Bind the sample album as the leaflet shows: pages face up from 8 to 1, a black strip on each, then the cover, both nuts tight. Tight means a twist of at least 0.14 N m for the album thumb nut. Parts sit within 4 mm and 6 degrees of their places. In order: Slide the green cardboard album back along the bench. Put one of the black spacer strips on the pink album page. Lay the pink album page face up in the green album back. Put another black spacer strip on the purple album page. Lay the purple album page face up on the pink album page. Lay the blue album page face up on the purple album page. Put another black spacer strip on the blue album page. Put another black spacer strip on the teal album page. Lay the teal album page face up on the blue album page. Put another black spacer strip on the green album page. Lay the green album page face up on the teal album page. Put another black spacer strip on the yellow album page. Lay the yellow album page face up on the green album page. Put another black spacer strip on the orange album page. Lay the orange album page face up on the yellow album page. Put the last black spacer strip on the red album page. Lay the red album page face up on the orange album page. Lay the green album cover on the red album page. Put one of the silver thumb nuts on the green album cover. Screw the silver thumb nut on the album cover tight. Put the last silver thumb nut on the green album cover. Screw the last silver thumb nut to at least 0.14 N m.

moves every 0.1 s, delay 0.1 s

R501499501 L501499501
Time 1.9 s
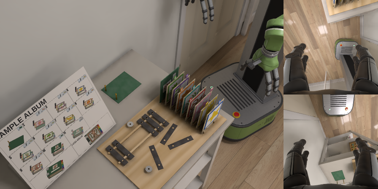C553 R561761561500600500550500414126t518426647i518574647m482574647r482426647e612725613 L610761459500600500450500586126t518574647i518426647m482426647r482574647e654723517

hold
hold
R501500501
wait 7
L501500500
hold
hold
hold
hold
hold
L501498502
hold
hold
hold
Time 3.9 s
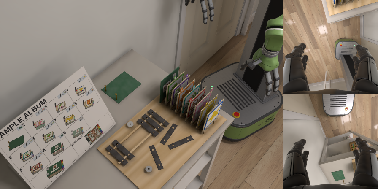C553 R561761561500600500550500414126t518426647i518574647m482574647r482426647e612725613 L610761459500600500450500586126t518574647i518426647m482426647r482574647e654723517

R496498495502496504500t500505500i500495500m500495500r500505500 L500501498500503500500t500498501i500503501m500503501r500497501
R491496489504492508500t500511500i500489500m500489500r500511500 L500502493500506500500t500494502i500509503m500509503r500492503
R487493481506488513500t500511500i500489500m500489500r500511500 L499504486500510500500t500499500i500501500m500501500r500499500
R483492477507485516500t500509499i500489499m500489499r500511499e491507482 L499506480500514500500t500497501i500505502m500505502r500495502e495502492
R481491474508483518500t500506500i500489500m500489500r500511500 L498507477499517500500t500501498i500497498m500497498r500502498
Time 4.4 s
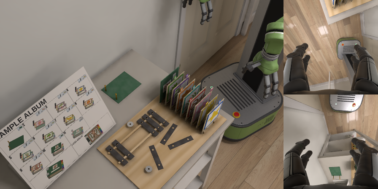C553 R555759555484598507562516423105t518439647i518560647m482560647r482440647e608726608 L609763454500600500462500592124t518571648i518431648m482431648r482570648e651724513

R481491473508482519500t500505500i500489500m500489500r500511500 L498507475499519500500t500499500i500502500m500502500r500498500
R481490474508481520500t500506500i500488500m500488500r500512500 L498506475500519501500t500495502i500508502m500508502r500492502
R480491475508481520500t500507500i500489500m500489500r500511500 L499507476500519501500t500501500i500498499m500498499r500502499
R480490474508481520500t500508500i500489500m500489500r500511500 L498506476499519500500
R480491474508482520500t500509500i500488500m500488500r500512500e500506492 L498506475499519500500t500504498r500506498e492502481
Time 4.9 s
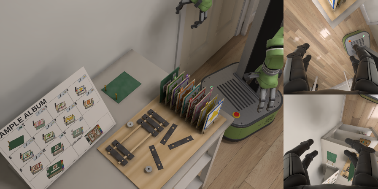C553 R545754542452587511572546448080t518448647i518544647m482544647r482456647e606729600 L608766442500600501491499600120t518569648i518433648m482433648r482567648e648726505

R480491475508482520500t500509500i500488500m500488500r500512500 L498506475499519500500
R480492475509481519500t500509500i500488500m500488500r500512500 L498507476499519501500
R479492475509481520500t500509500i500488500m500488500r500512500 L498507476499519501500
R479492476508481520500t500512500i500487500m500487500r500513500 L498506476499519500500
R479492476508481520500t500512500i500487500m500487500r500513500 L498506476499519500500
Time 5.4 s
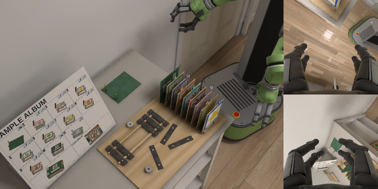C553 R533749528424565504563575481047t518463647i518526647m482526647r482474647e606733595 L607770428500600501526499597126t518572646i518429647m482429647r482571647e643727494

R479491476508481519500t500512500i500488500m500488500r500512500 L497507476499519500500
R478492476508481519500t500512500i500494500m500494500r500506500 L497507476499519501500
R478492476508481520500t500512500i500495500m500495500r500505500 L498506475499519501500
R478493477508480520500t500504500i500497499m500497499r500503499 L498506475499519500500
R478492477508480520500t500508497i500484494m500484494r500516494 L498506476499519500500
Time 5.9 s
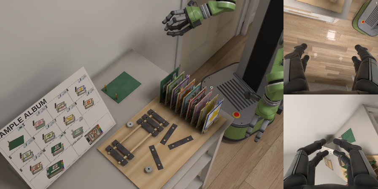C553 R520744513408534481532594514014t518483647i518513647m482513647r482487647e606739595 L605775413500600501560499580126t518572646i518429647m482429647r482571647e639726481

R477491477508481520500t500503500i500499500m500499500r500501500 L497506476499519501500
R477492477508481519500t500505498i500495498m500495498r500505498 L498507476499519501500
R478492477508480519500t500513494i500486492m500484491r500516491 L498506477499518500500
R481492477508480519500t500500501i500504501m500503501r500497501 L498506479499516500500
R490493476508479518500t500497503i500509504m500506503r500494503 L498503485499512500500
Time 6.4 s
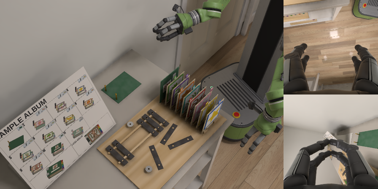C553 R509739498412509454492594533000t518490644i518504643m482506644r482494644e602741594 L604779400501600501582499557126t518572646i518429647m482429647r482571647e636721470

R501494475508478517500m500506502r500494502 L499502491499508501500
R514492473507477515500 L500500497498504501500
R525493471507477514500
R532495471508476513500 L501498502499500500500
R536497473508475513500
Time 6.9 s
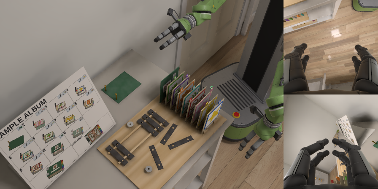C553 R517736482435497424454581536008t518487647i518512647m482512646r482488646e600737594 L603780397500600500586500550126t518572646i518429647m482429647r482571647e636720468

R540498477507475513500
R543502481508476512500e497464497 Le499500499
R546506486509476512500e498476499 Le499501499
R548508492510476512500e500488502
R549511501511477513500e504496508
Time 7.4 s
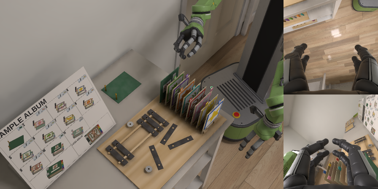C553 R538737471468499405428565524008t518488647i518512647m482512646r482488646e600723594 L603780397500600500586500551126t518572646i518429647m482429647r482571647e635720468

R549511510512478514500e507500513
R548512517513479515500e509502516
R546512521513480515500e510503517
R543511521514480515500e509503514
R539510520514480515500e506503510
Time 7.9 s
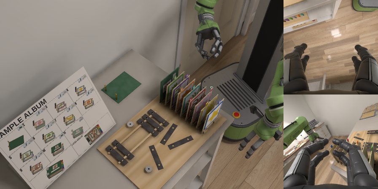C553 R564743476502517401409540505008t518488647i518512647m482512646r482488646e604723601 L603780397500600500586500551126t518572646i518429647m482429647r482571647e635720468

R535509518514481515500e504504506 Le499500499
R533509518514481516500e503505503 Le499498499
R536508519514481516500
R540510520514481515500
R546511522514481515500
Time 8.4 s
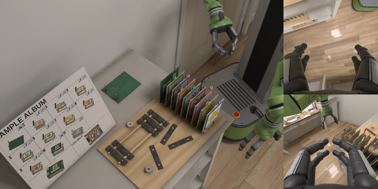C553 R583749485524544414403515481008t518488647i518512647m482512646r482488646e608724605 L603780397500600500586500551126t518572646i518429647m482429647r482571647e635720468

R550512524514481515500
R549511524512483514500
R543510521510486511500
R532507516508490507500
R521504511505494504500
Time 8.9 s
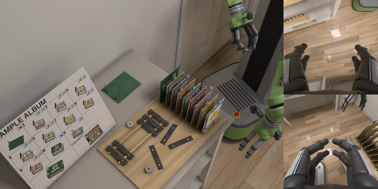C553 R606756496532567433410499456008t518488647i518512647m482512646r482488646e612725609 L603780397500600500586500551126t518572646i518429647m482429647r482571647e635720468

R512502507503496502500
R506501504
hold
R501500502500500500500
hold
hold
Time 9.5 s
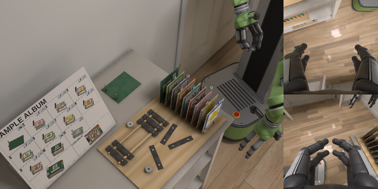C553 R611757498533571437412498452008t518488647i518512647m482512646r482488646e612725610 L603780397500600500586500550126t518572646i518429647m482429647r482571647e635720468

hold
hold
R500499502
hold
R501499503
R501499502
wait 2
B500501498
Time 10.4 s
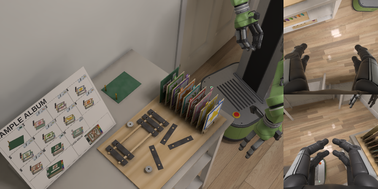C553 R611757498533571437412498452008t518488647i518512647m482512646r482488646e612725610 L603780397500600500586500551126t518572646i518429647m482429647r482571647e635720468

B499504493
B499510485
B498515476
B498521468
B497525460
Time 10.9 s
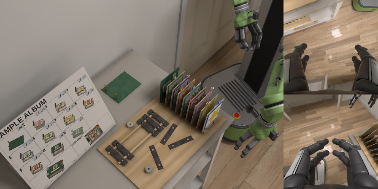C553 R609756497530571436411498455008t518488647i518512647m482512646r482488646e616725609 L598779397500600500588500547126t518572646i518429647m482429647r482571647e633720466

B497531452
B497535445
B497539439
B497542433
B497545428
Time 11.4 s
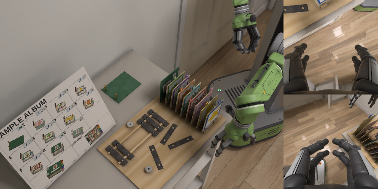C553 R604756493519571432404498472008t518488647i518512647m482512646r482488646e630725602 L575779397500600500595500531126t518572646i518429647m482429647r482571647e622720458

B497548424
B496551420
B496553416
B497555414
B497555413
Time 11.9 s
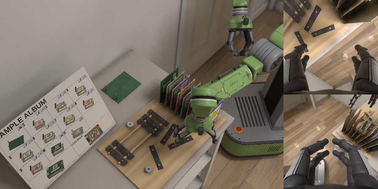C553 R594757489499571429400498499008t518488647i518512647m482512646r482488646e649725587 L540780404500600500600500504126t518572646i518429647m482429647r482571647e602720451

B497556412
B496556412
B497555414
B497553416
B497552418
